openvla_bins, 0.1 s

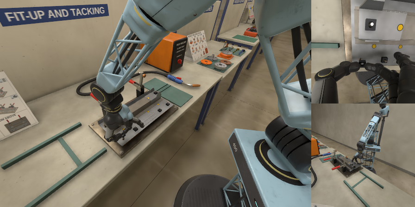R -154 145 671, 3 71 70, 66 -54 53, 11, tips 0 -20 159, 30 95 176, 0 14 161, -30 96 176. Base. Camera 1433, 5 -77 -64

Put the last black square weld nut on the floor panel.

128 129 129 125 126 129 0 128 128 128 128 128 128 128 128 128 128 128 128 128 128 128
